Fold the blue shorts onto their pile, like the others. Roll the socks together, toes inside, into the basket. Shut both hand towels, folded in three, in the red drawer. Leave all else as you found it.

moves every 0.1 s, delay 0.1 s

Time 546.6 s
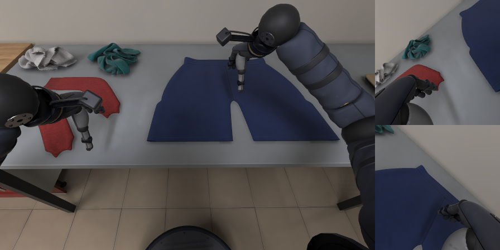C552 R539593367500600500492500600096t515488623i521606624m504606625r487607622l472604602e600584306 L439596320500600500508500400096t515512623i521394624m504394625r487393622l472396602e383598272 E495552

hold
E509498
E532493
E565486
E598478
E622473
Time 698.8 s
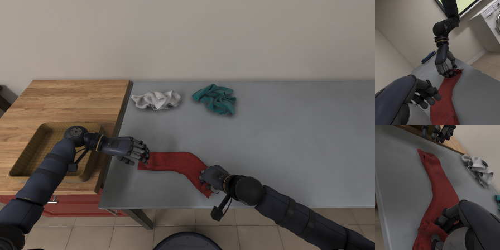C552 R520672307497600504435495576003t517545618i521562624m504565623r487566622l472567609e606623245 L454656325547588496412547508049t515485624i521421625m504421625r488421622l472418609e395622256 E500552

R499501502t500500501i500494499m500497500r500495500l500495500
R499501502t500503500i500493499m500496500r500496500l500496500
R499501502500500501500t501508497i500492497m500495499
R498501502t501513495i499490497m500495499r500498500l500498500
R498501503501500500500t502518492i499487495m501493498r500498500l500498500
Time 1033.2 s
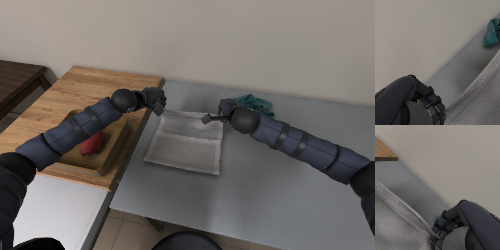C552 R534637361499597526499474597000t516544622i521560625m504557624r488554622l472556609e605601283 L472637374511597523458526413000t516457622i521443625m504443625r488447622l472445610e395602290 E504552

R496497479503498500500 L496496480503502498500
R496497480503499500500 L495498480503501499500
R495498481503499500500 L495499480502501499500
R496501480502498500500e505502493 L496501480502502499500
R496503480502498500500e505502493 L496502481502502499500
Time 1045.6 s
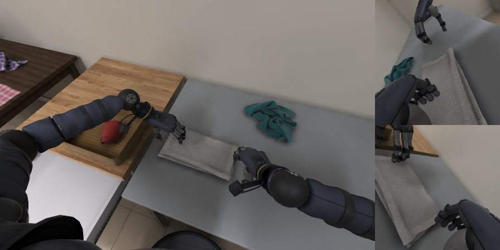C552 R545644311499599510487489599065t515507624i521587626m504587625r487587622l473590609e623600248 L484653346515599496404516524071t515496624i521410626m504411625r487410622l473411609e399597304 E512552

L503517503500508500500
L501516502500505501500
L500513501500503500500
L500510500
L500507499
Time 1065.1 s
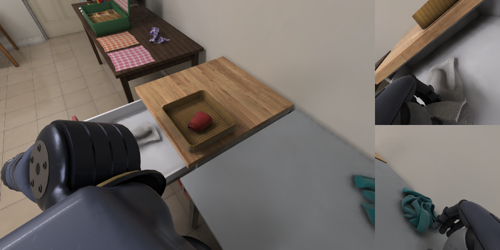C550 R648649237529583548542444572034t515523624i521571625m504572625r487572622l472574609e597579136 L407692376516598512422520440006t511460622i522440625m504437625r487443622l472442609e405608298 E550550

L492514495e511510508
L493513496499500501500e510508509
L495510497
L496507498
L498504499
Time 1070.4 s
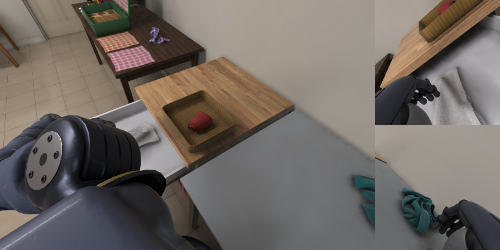C550 R648650237529583548542444572034t515523624i521571625m504572625r487572622l472574609e597579137 L406670370511599508420513442069t515495624i521411625m504411625r487410622l472408608e394595284 E550550

L503495500
hold
L500500500
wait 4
L500499500
hold
hold
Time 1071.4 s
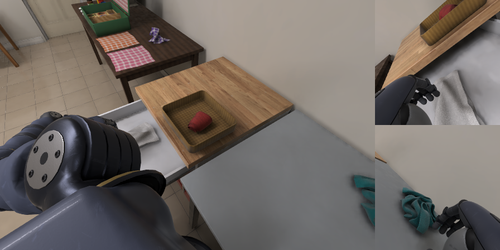C550 R648649237529583548542444572034t515523624i521571625m504572625r487572622l472574609e597579136 L407668370511599508420514442070t515496624i521411625m504411625r487410622l472408608e394595283 E550550

hold
L500504502500499500500t500499500i500501500m500501500r500501500l500501500
L500509504500498501500t500497500i500503500m500503500r500503500l500503501
L501515507499496501500t500494500i500503500m500502500
L501519508498494502500t500497500i500503500m500503500l500504501
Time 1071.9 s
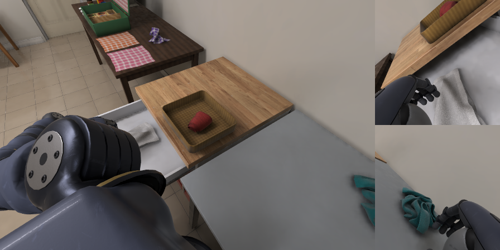C550 R648649237529583548542444572034t515523624i521571625m504572625r487572622l472574609e597579137 L407672371510599507422513439065t515493624i521413625m504413625r487412622l472410609e395597285 E550550

L501521509499493502500t500497500i500503500r500503500l500503500
L500521508499493502500t501491500i500506500m500504500r500505500l500504500
L500521506498493502500t500499500i500501500m500501500
L500521506498493502500t500493500i500504500m500503500r500504500l500503500
L500522506499493502500t499500500m500503500
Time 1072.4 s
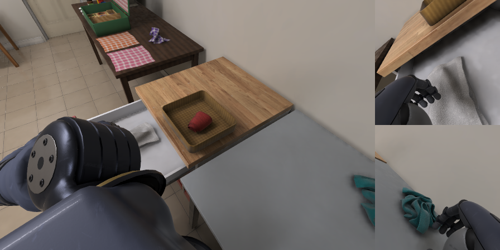C550 R648649237529583548542444572034t515523624i521571625m504572625r487572622l472574609e597579137 L407684375506600505430508429055t515487625i521418625m504416625r487418622l473416609e398602290 E550550

L500521506499494502500t500496500m500501500r500502500l500502500
L500521504499496501500t501490499i500506500m500503500
L500521504500498501500t500499500i500501500m500501500
L500522503500499501500t500504500i500499500m500503500
L499521503e511511512
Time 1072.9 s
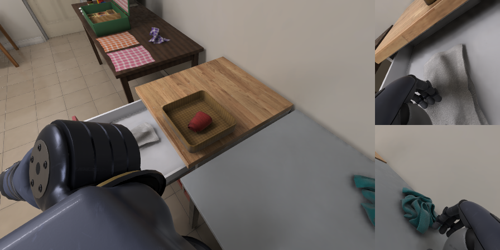C550 R648649237529583548542444572034t515523624i521571625m504572625r487572622l472574609e597579137 L407696378503600504435505424047t515482624i521422625m504419625r487419622l473418609e405609295 E550550

L499517501500500500500m500501500e509508511
L499512501
L498507499
L496504497r500501499
L493505495t499500500
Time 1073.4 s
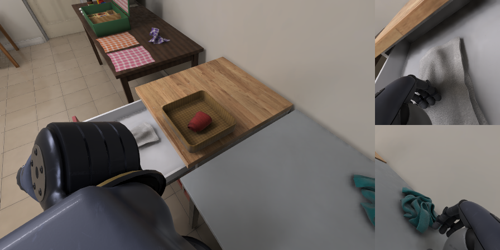C550 R648650237528583548542444572034t515523624i521571625m504572625r487572622l472574609e597579137 L406700379503600504435506424049t516485624i521420625m504420625r487420622l473418609e407611299 E550550

L491504494t498501500
L490504493
L490504492
L492504494t498504501i500501500
L494504495t499505501m499501500r500501501
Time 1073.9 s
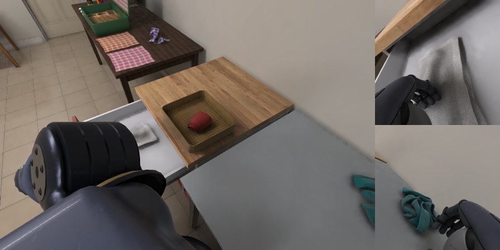C550 R648650237528583548542444572034t515523624i521571625m504572625r487572622l472574609e597579137 L403701376503600504435506424048t515483624i521420625m504420625r487420621l473418609e407611297 E550550

L496504497
Lt499506500
Lm500501500
Lt500506500
Li500501500
Lm500501500
hold
L498501497r500499499
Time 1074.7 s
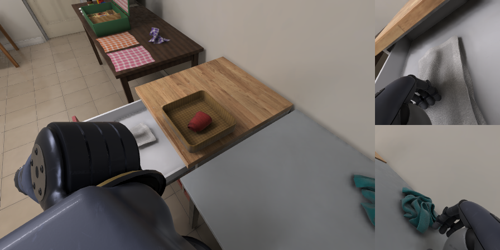C550 R648650237528583548542444572034t515523624i521571625m504572625r487572622l472574609e597579137 L402700376503600504435506424050t514485624i521421625m504420625r487421622l473418609e407611297 E550550

L499497497t501505501
L500490497
L502483497t501503500
L504479498t501503500
L505478498500502499500t500494500i500503500m500502500r500507501l500506500
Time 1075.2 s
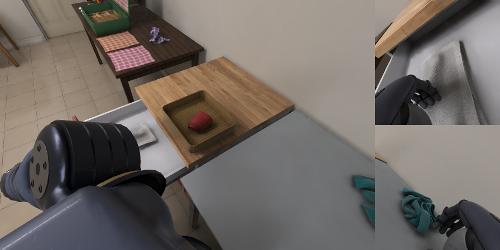C550 R648649237529583548542444572034t515523624i521571625m504572625r487572622l472574609e597579136 L403694375503600504435505424054t515490625i521421625m504421625r487420621l473418609e402607292 E550550

L506479497501503499500t501485498i500507499m500504499e488486491
L506480497501503499500t501479497i500510499m500505499l500505500
L507480496501503499500t500502500i500496500m500498500r500495500l500495500
L508480496501504499500t499509501m500496501
L508480496501504499500
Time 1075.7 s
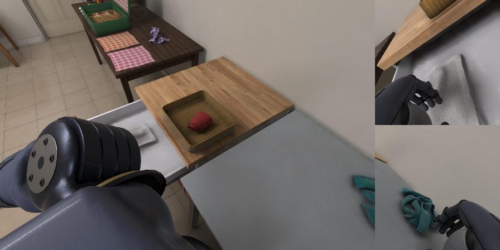C550 R648649237529583548542444572034t515523624i521571625m504572625r487572622l472574609e597579136 L407682373505600506430507429044t515482624i521423625m504422625r487422622l472419610e397600286 E550550

L509481497501503498500
L510481496501503498500
L510481495501504499500
L509485496500503499500e493487497
L507489497500502499500e494488499
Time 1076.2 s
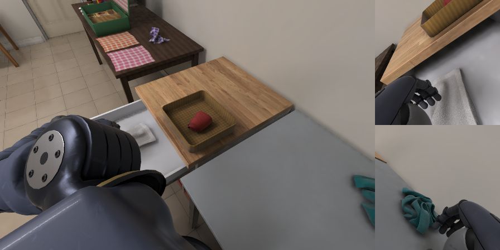C550 R648649237529583548542444572034t515523624i521571625m504572625r487572622l472574609e597579137 L412672371507599507426510433050t515486624i521421625m504421626r487420622l472418609e393594283 E550550

L504494499e497493499
L501498500
hold
hold
E496500
E480499
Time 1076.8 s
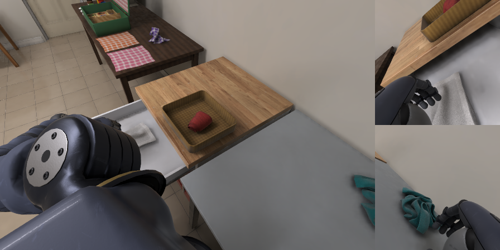C550 R648649237528583548542444572034t515523624i521571625m504572625r487572622l472574609e597579137 L413670370508599507426511434050t515486624i521421625m504421626r487420622l472418609e392592282 E550550

E452498
E418497
E389496
E368496
E358496
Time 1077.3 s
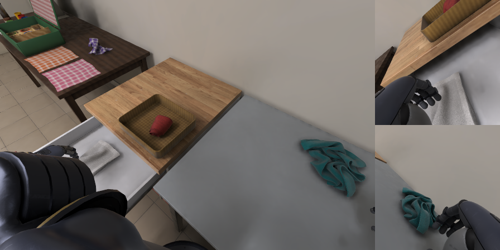C549 R631650301505583556506444583034t515523624i521571625m504572625r487572622l472574609e629579188 L361671319504599510462511408050t515486624i521421625m504421626r487420622l472418609e381592231 E524549

E360496
E374496
E400497
E435498
hold
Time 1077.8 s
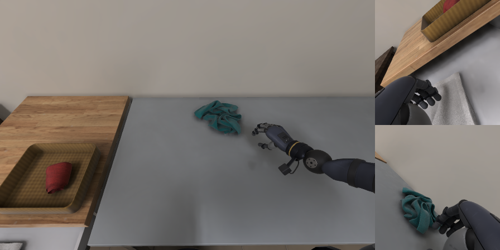C548 R568650363472583548458444572034t515523624i521571625m504572625r487572622l472574609e631580270 L337671224498599510521511403050t515486624i521421625m504421626r487420622l472418609e403592163 E489548

hold
hold
hold
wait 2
L500498501
L500490504500501500500
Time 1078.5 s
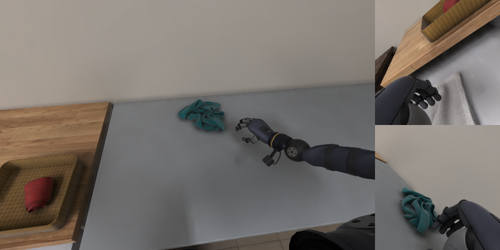C548 R558650368469583546453444568034t515523624i521571625m504572625r487572622l472574609e627580279 L338671212497599510528511405050t515486624i521421625m504421626r487420622l472418609e408592156 E485548

L499480507501502500500
L499470510501503501500e492475493
L500463514501503501500e490468492
L501458518502503500500e493472494
L502456520502504500500
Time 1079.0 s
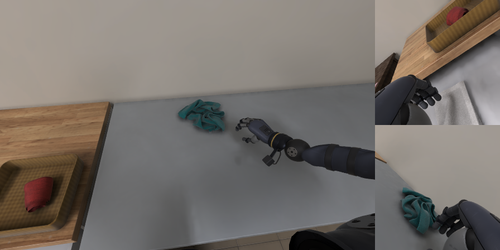C548 R558650368469583546453444568034t515523624i521571625m504572625r487572622l472574609e627579279 L337656217497599512524512404050t515486624i521421625m504421626r487420622l472418609e405580152 E485548

L502458521502504500500
L503462523502504500500
L504468524502504500500
L505473525502504500500l500501500
L506478526503504500500
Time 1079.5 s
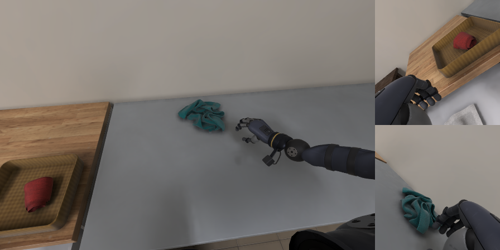C548 R558650368469583546453444568034t515523624i521571625m504572625r487572622l472574609e627579279 L339635230497599516517516403050t515486624i521421625m504421626r487420622l472418609e401571152 E485548

L507482527504505500500t500498500m500501500r500501500
L510485530504505500500t500499500i500501500
L514486532504505500500i500500501r500502500l500501500
L518488535505506500500t500495500i500503500m500502500
L521489537505506500500t500498500r500502500l500502500
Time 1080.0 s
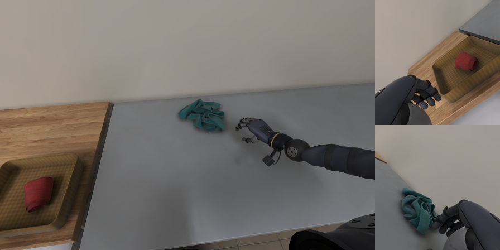C548 R558650368469583546453444568034t515523624i521571625m504572625r487572622l472574609e627579279 L345626247499597522507522403048t515485624i521421626m504422625r487422622l472419609e396570156 E485548

L524489539505506500500t500495499i500503499m500502499
L527490539504506500500t500500499i500501500m500501500l500502500
L529492539504505500500t500501500r500501500
L530493539505505500500i500499500r500502500
L530494538505506500500t500496500i500502500m500501500l500501500
